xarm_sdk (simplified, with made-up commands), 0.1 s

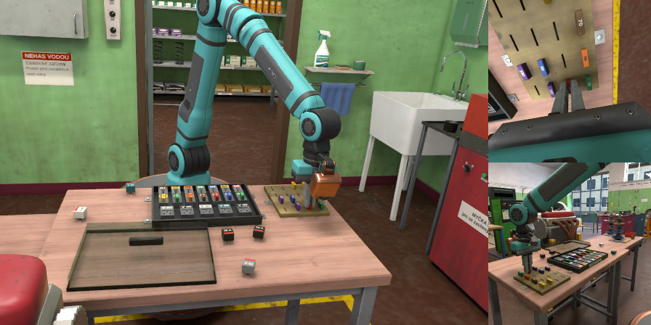R 699 0 33, 0 0 -100, 45 90 0, 7. Camera 1367 -802 532, -72 60 -36, 62 78 7
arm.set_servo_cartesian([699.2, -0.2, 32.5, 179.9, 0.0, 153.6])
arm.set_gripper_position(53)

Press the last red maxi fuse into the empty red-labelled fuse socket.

arm.set_servo_cartesian([699.4, -0.5, 42.2, 179.8, 0.0, 153.6])
arm.set_gripper_position(0)
